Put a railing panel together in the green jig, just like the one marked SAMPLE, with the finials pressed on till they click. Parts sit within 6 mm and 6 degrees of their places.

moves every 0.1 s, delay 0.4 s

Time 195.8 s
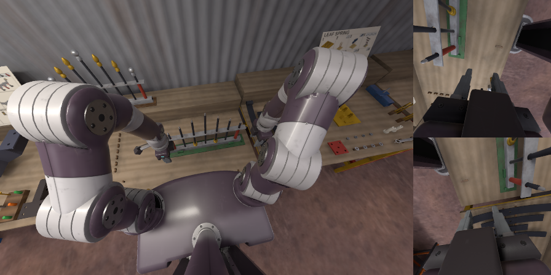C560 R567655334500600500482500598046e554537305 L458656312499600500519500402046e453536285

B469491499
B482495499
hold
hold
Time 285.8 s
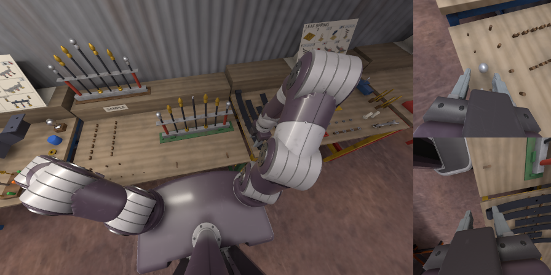C560 R567657334501600500482500598046e556539303 L341706293439577521532500595051e392594275

L492512503
L497505501
hold
hold
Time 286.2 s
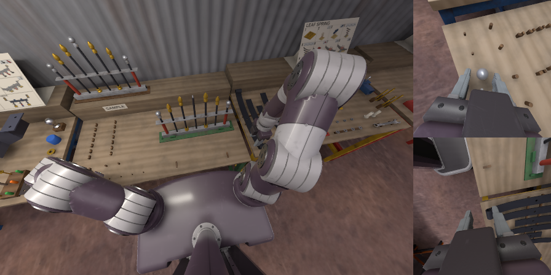C560 R567655334501600500482500598046e556538302 L335713296439577520532500595051e390602276

L500498500500500500460
L500499500500500500460
L501499500500500500466
L501499499
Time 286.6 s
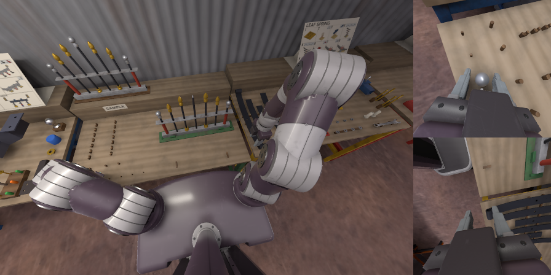C560 R567655334501600500482500598046e556538302 L332716297439577521532500595051e389606277

hold
hold
L501494499
L501487499
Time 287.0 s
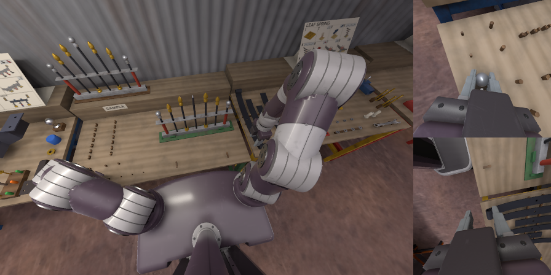C560 R567655334501600500482500598046e556538302 L332716297439577520533500595028e389606277

L500478500
L503471501
L515465506501503500500
L528461512501506500500
L539461518501508500500
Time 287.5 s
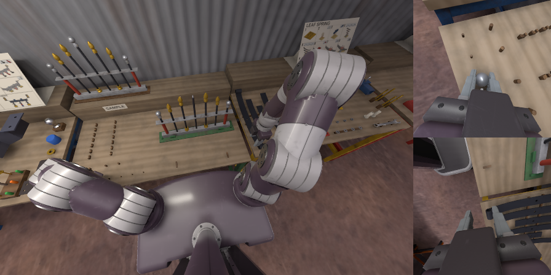C560 R567655334501600500482500598046e556538302 L333713297439577520532500595028e389604277

L546463522501509499500
L550464523501511499500
L551465523500512500500
L551465523500513500500
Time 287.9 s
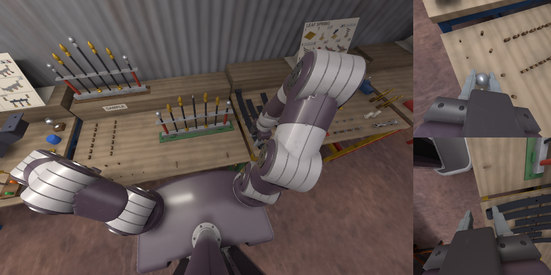C560 R567655334501600500482500598046e556538302 L340698300441577524537500593028e393590277

L551464524500514500500
L551465524500514499500
L551466525501515499500
L552466526501517500500
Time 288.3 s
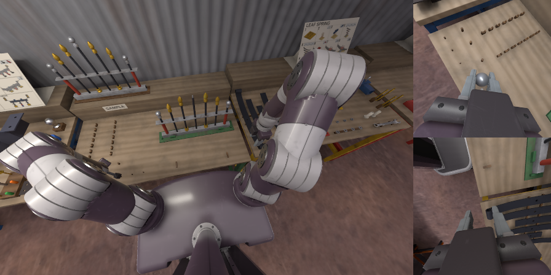C560 R567655334501600500482500598046e556538302 L361683309445577533551500586028e405573281

L552466527500518500500
L552467528500518499500
Re500500499 L553468529500519499500e529472497
L553468530501520499500
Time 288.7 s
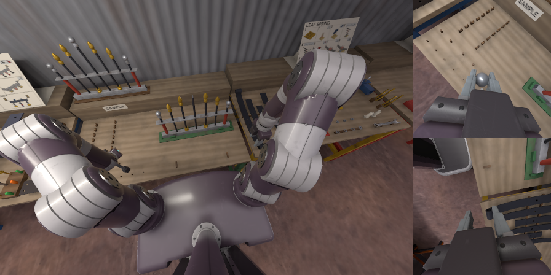C560 R567655334501600500482500598046e555538302 L379670318452577542565500576028e419559283

L552469532501520499500
L552471532500520499500
L553471533500520500500
L553472534501519500500
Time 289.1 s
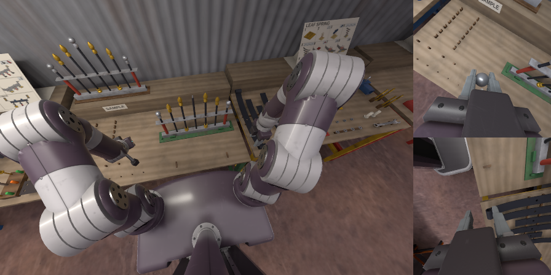C560 R567656334501600500482500598046e555538302 L404656331465577553584500554028e434547281

L553472535501518499500
L553473535500517499500
L552474536500516499500
L553475537501516499500
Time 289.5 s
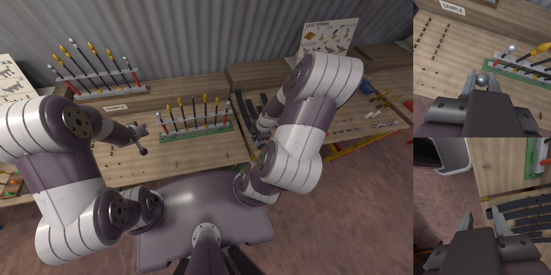C560 R567656334501600500482500598046e555539302 L422645343479577560595501532028e444539277

L553476537501515500500
L553476537501513500500
L553476537501512500500
L553476536501511500500
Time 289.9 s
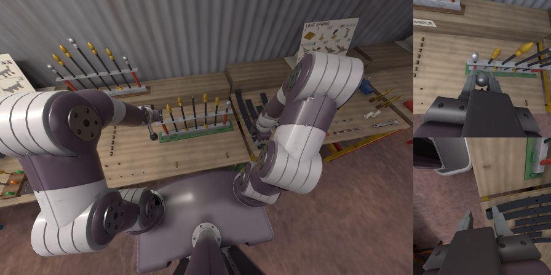C560 R567656334501600500482500598046e555539302 L446633360496578563600500506028e450536277

L552477535501510499500
L547484531501509499500
L540492527501508500500
L526503517
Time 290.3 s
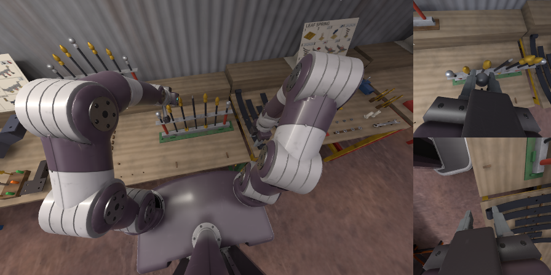C560 R567656334501600500482500598046e555539301 L466624376507577563599501488028e455537283

L512511507501502500500
L504509501
hold
L499499499
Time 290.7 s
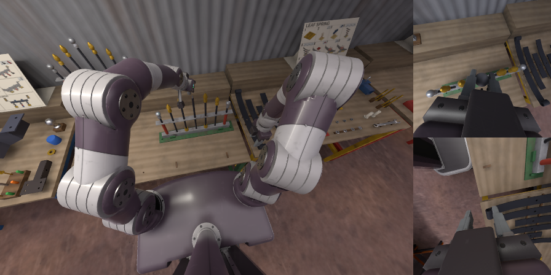C560 R566656334501600500482500598046e555539301 L484619388514578562597501477028e461540292

hold
hold
L499501499
L499503499
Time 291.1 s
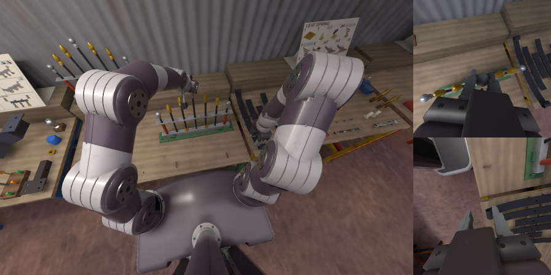C560 R567656334500600500482500598046e555538301 L486623389514577562597501476028e463543295

L499504499
L499504499
L499504499
L500504499
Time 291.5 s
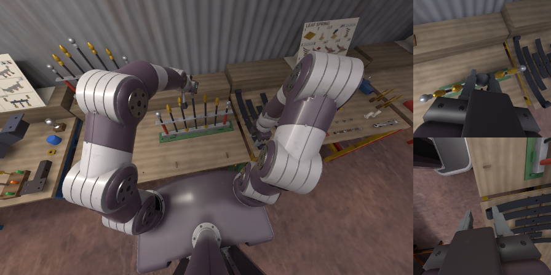C560 R566656334500600500482500598046e555539301 L486623390514577562597501476028e463543296

L500504499
L499504498
L499504498
L499504498
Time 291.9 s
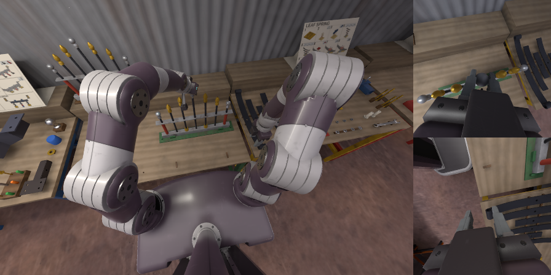C560 R567656334500600500482500598046e555539301 L486625390514577562597501476028e463544297

L500504499
L499504499
L499504499
L499505498
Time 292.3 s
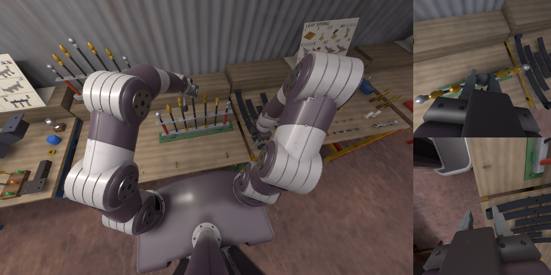C560 R567656334500600500482500598046e555539301 L486628390514577562597501476028e463545298

L499508498
L499510498
L499512498
L499514498
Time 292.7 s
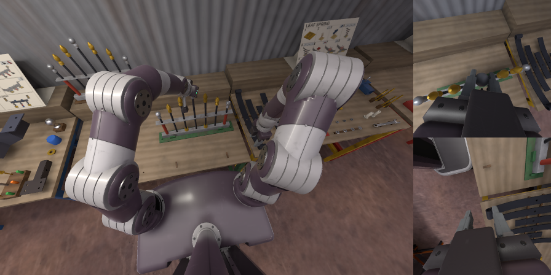C560 R566656334500600500482500598046e555539301 L486629390515577563597501476028e464545299

L498516498
L499500501500500500500
L498500500498500500500
hold
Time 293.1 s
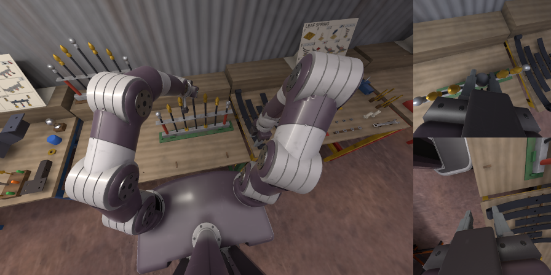C560 R566656335500600500482500598046e555539302 L486629391515576564597501476028e464546299

hold
L499500497
hold
hold
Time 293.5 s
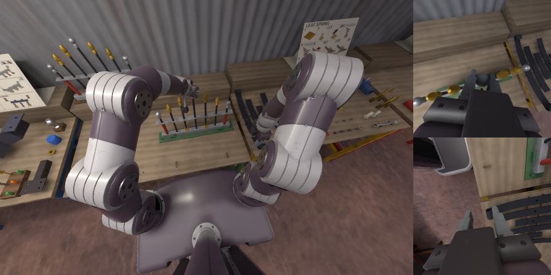C560 R566656334500600500482500598046e555539301 L486629390515576563597501476028e464546298

L499501498498500501517
hold
hold
L499498498
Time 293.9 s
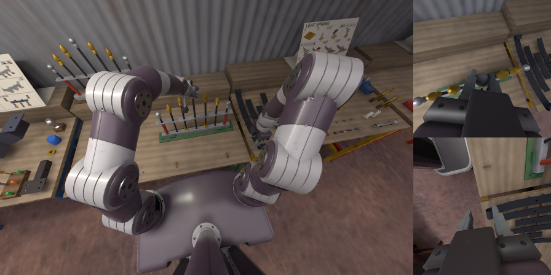C560 R566656334500600500482500598046e555539302 L486629390515576563597501476028e464546299

hold
hold
hold
hold
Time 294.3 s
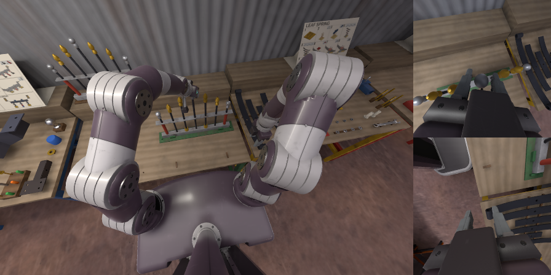C560 R566656334500600500482500598046e555539301 L486630390514577562597501476045e464546299

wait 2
L498499498
hold
L499499498
hold
